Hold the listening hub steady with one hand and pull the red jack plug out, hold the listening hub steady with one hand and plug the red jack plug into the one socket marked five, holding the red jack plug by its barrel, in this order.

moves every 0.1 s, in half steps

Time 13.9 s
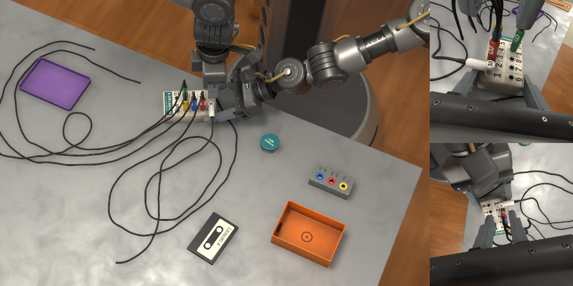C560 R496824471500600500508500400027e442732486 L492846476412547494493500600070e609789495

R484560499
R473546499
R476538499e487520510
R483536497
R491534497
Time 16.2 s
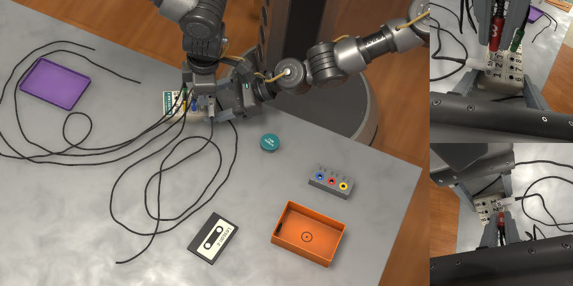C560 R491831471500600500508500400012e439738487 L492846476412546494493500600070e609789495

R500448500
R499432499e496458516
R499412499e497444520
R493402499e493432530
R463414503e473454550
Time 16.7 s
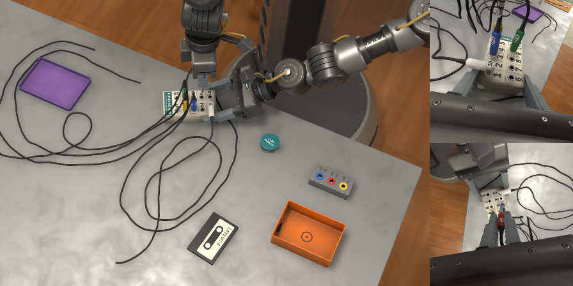C560 R490811471500600499508499400012e437727492 L492846476412546494493500600070e609789495

R431444508e452482568
R417496508e444522565
R427538506
R455568503
R483576500
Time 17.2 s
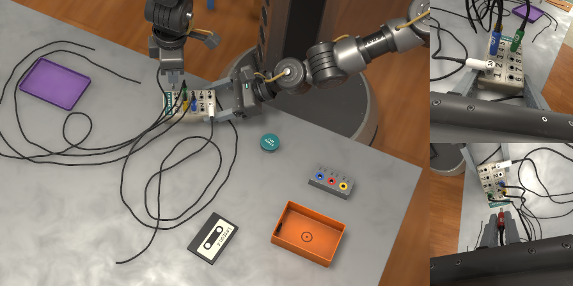C560 R475814473501600500507500400012e427731505 L492846476412547494493500600070e610788495

R499564499
R501544499
R500520500
hold
hold
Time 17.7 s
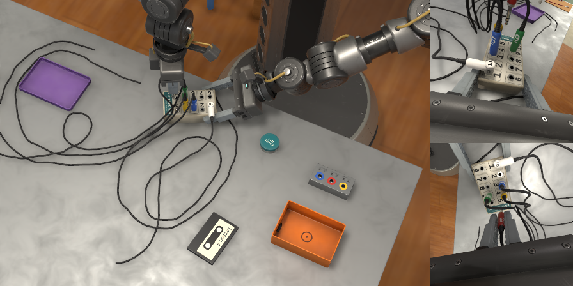C560 R475823473500600500507500400012e427736503 L492846476412546494493500600070e609789495

hold
hold
R501510499
R503522497
R506528494
R508526489
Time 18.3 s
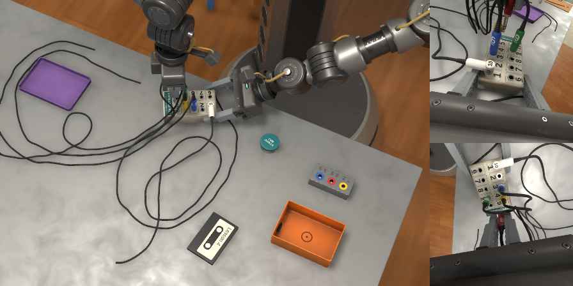C560 R476827472500600500507500400012e428737502 L492846476412547494493500600070e609789495

R508520486
R508516486
R507512490
R504514496 L503508500499500499500
R501516499
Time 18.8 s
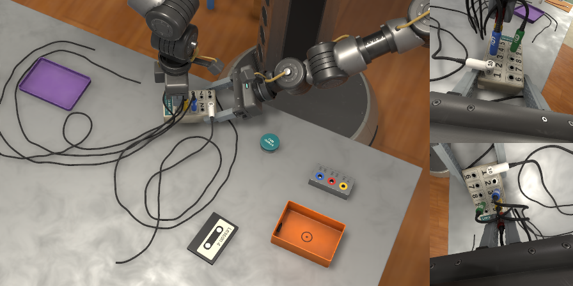C560 R477831470500600500507500400012e430738498 L492846476412546494493500600070e609789495

R500518500
R500522500
R500526500
R500528500e501522496
R500532500e501528496
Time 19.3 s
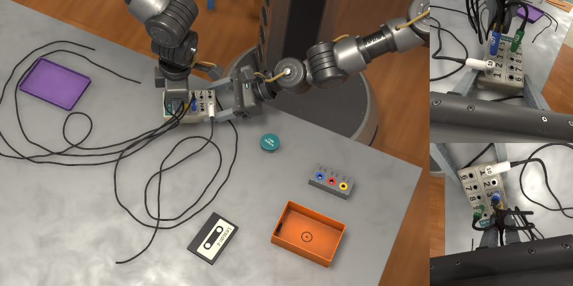C560 R477836470500600500508500400012e430740497 L492846476412547493492500600070e609789495

R500530500e501528496
R500534500e501524496
R500526500e500514497
Re504506496
hold
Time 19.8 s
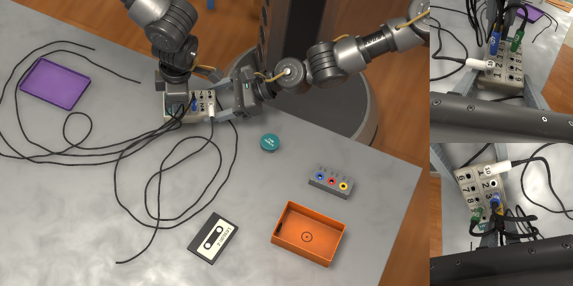C560 R477839470500600500508500400012e430743497 L492846476412546493492500600070e609789495

hold
hold
R500506500
R500498500
R500496500
hold
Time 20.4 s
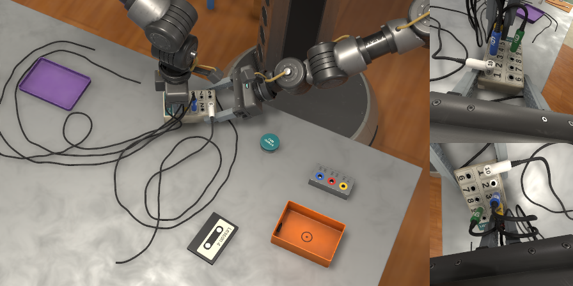C560 R477839470500600500508500400012e430743497 L492846476412546493492500600070e610789495

hold
R501498499500500500513
hold
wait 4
R500500500
hold
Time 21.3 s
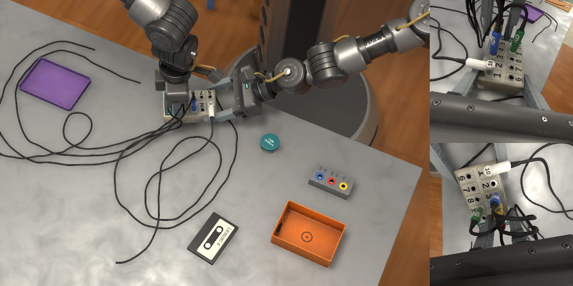C560 R477838470500600500507500400025e430743497 L492846476412546494493500600070e610789495

R499494499 L503506500499500499522
R499482499 L503502500
R497456500
R497428500 L499496501500500500500
R492422503501500493515 L504496501
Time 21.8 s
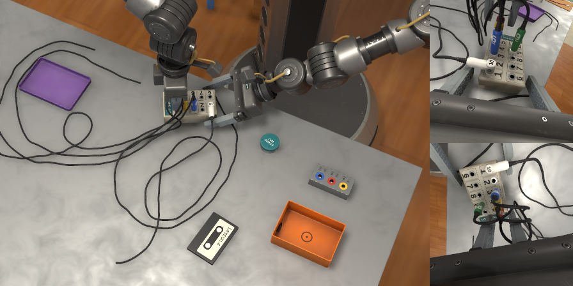C560 R476831469500600500508500400025e429741500 L492847476412547493492500600092e610789495

R480442506503500480500 L513492504
R470476510503502469531 L528484503
R468506510504502462500 L544474504
R468522510504500459533 L558458504
R468526510504500459500 L568442505
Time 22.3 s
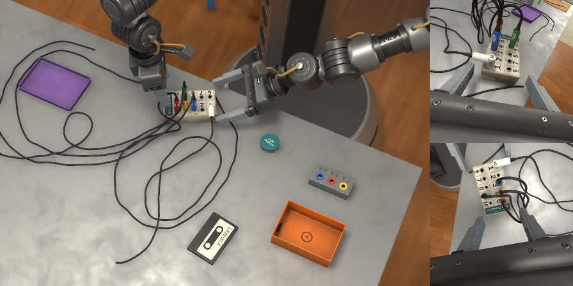C560 R470825472525597502507500400069e418747518 L500842477412547493492500600092e619785491

R470524510503500460518 L564432507
R470522510503502463500 L555434507
R473518507501502470506 L541446504
R480514506501500479500 L528464503
R490508504500500489500 L516480501
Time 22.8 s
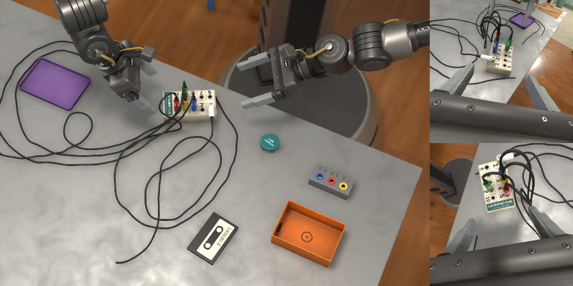C560 R463830474551586504507500400092e414754530 L512828478412547493492500600092e634775486

hold
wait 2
L500500500
hold
hold
R501498501
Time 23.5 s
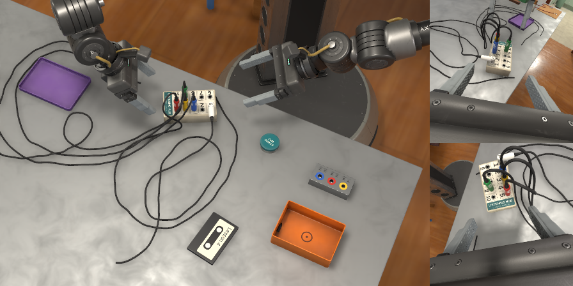C560 R463830474553585503507500400092e414754530 L513827478412547493493500600092e634775486

hold
hold
hold
R507508501500500500495
R513518504500500500488
R523536505
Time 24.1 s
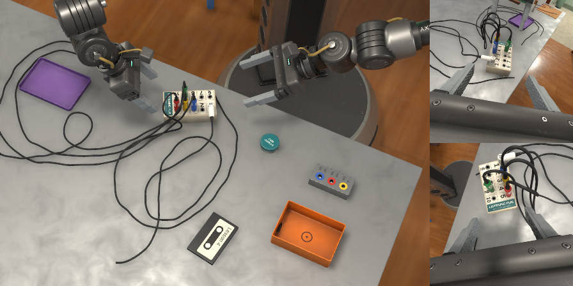C560 R465833474553585503507500400080e414754530 L513827478412547493492500600092e634775486

R530548507500498500500
R533550507
R530544504
R523536503
R520530503
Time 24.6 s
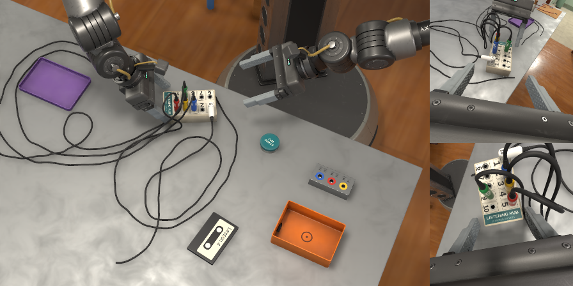C560 R471843475553585504508500400080e416754525 L513827478412547493492500600092e634775486

R516524501
R513520501500500500470
R507512501
R503504497
hold
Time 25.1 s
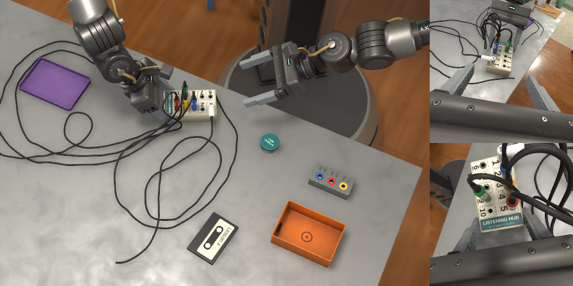C560 R473847475553585504508500400070e417754522 L513827478412547493493500600092e634775486

hold
hold
R497500497500504500500
R493500499500510500500
R486500500500518500500
R479500502500522500500
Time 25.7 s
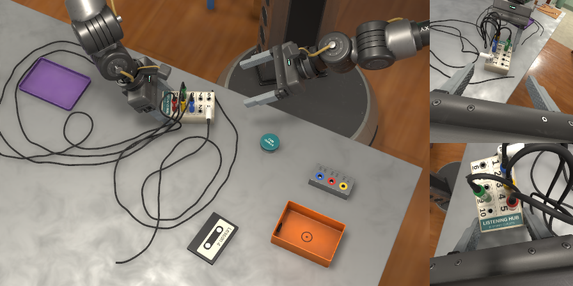C560 R472847475553585500500500400070e416754524 L513827478412547493492500600092e634775486

R473500504500526500500
R472500503500528500500
R472500503500528500500
R473500502500526500500e490500541
R475500503500526500500e492498540
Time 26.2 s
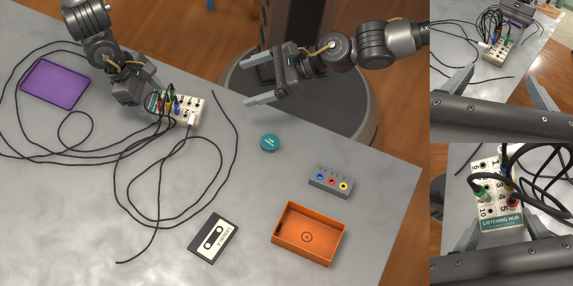C560 R465847476551585488477500403070e413756535 L513827478412547493493500600092e634775486

R473500504500528500500
R472500503500528500500
R472500503499528499500
R473500502500526500500
R472500503500526500500
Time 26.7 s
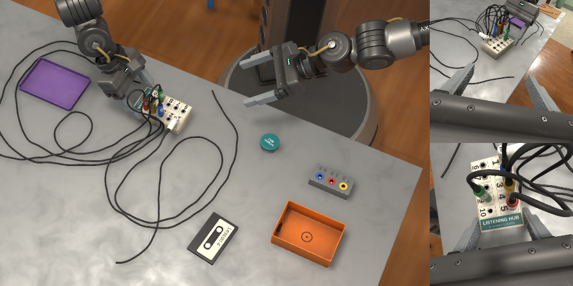C560 R458847477547585476455500411070e412756545 L513827478412547493493500600092e634775486

R472500503500526500500
R472500503500528500500
R473500504500528500500
R472500503500528500500
R472500503500526500500
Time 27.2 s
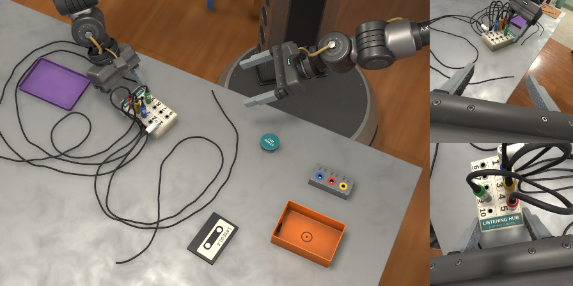C560 R451847477540585466435500424070e412756553 L513827478412547493493500600092e634775486

R472500503500524500500
R479500502500520500500e502508527
R486500503500514500520
R493500501500508500500
hold
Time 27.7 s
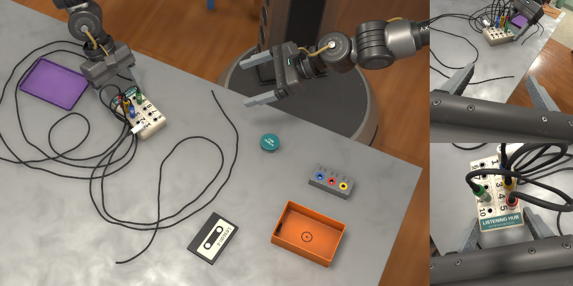C560 R447847478536585461426500433082e412758559 L513827478412547493492500600092e634775486

hold
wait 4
R500498500
R499490504
R493480510
R485460518
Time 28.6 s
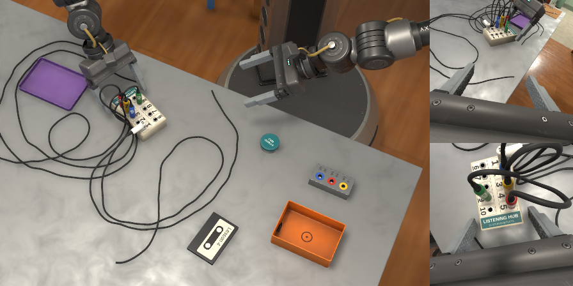C560 R447845479536585461426500433090e412757560 L513827478412547493493500600092e634775486

R475442526
R473422530
R472412531e509482557
R475412528e510482549
R479424524e506486537
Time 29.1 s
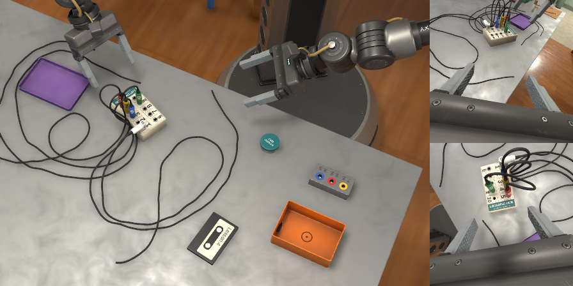C560 R440827486535585461426500433090e414754573 L513827478412547493492500600092e634774486

R485444516
R490466510
R497482503
hold
hold
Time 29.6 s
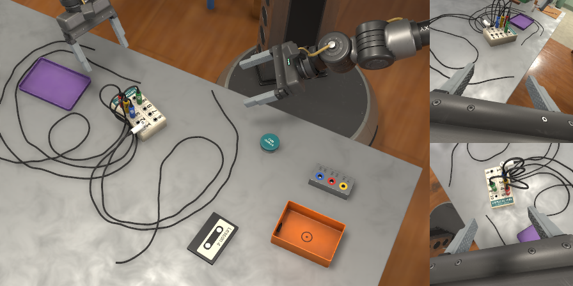C560 R438819488535585461426500433090e415751577 L513827478412547493493500600092e634775486

hold
hold
hold
hold
hold
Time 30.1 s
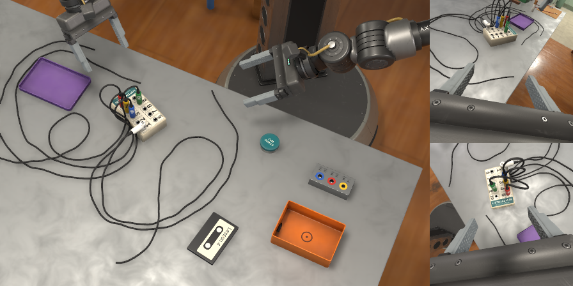C560 R438819488536585461426500433090e415751576 L513827478412547493492500600092e634775486

hold
hold
hold
hold
hold
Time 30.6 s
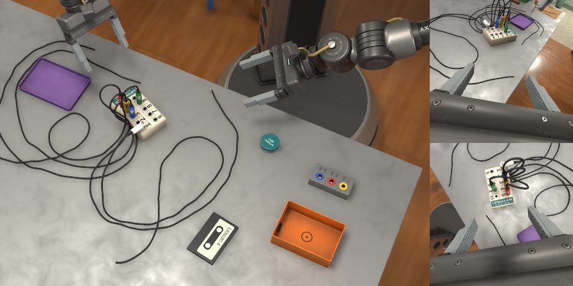C560 R438819488536585461426500433090e415751576 L513827478412547493492500600092e634775486

done
